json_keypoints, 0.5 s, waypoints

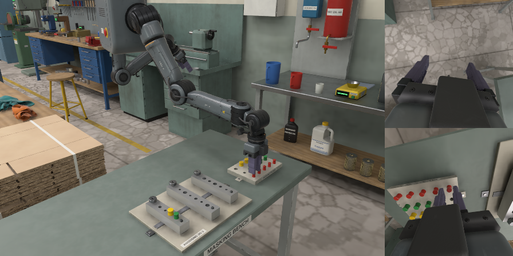R 290 -722 874, 0 0 -100, -94 -33 0, 22. L 430 202 1084, 57 0 -82, 0 -100 0, 94. Base. Camera -405 -1616 1526, 40 83 -39, 90 -44 -2
{"right": {"points": [289.8, -722.1, 993.9, 309.6, -715.1, 874.0, 270.1, -728.9, 873.9]}, "left": {"points": [362.0, 201.3, 1183.5, 430.1, 144.8, 1084.3, 429.6, 258.8, 1084.6]}, "base": [0.0, 0.0, 0.000]}

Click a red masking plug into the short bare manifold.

{"right": {"points": [287.6, -722.1, 972.3, 307.4, -715.0, 852.3, 267.9, -728.8, 852.3]}, "left": {"points": [361.9, 201.6, 1183.5, 429.9, 145.1, 1084.4, 429.5, 259.1, 1084.7]}, "base": [-0.1, 0.0, 0.000]}
